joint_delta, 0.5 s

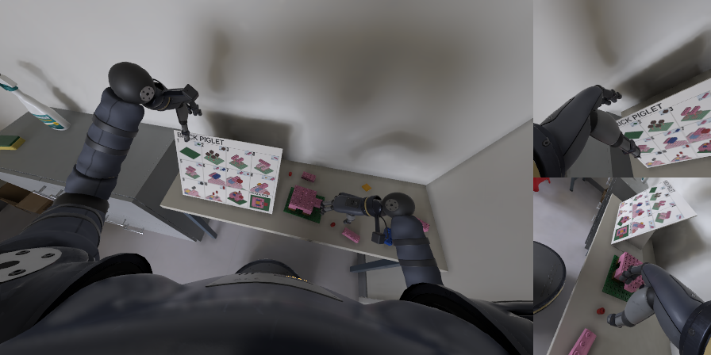R joints -12 27 1 114 58 -79 -58, 364 -229 861, 1 0 -100, 39 92 1, 72, tips 15 4 125, 24 91 126, 6 91 125, -10 40 66, -21 39 59. L joints 35 42 -17 117 40 -98 31, 535 282 1110, 0 0 -100, -100 0 0, 96, tips 15 12 123, 21 -106 124, 4 -106 125, -13 -107 122, -28 -104 102. Torso joints 811. Base. Camera 118 6 1507, 52 5 -85, 9 -100 0

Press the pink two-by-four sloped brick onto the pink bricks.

R390519615434571569396504t500498500i500501500m500501500r500500501l500500500 L499500500500499501500500 B500500500
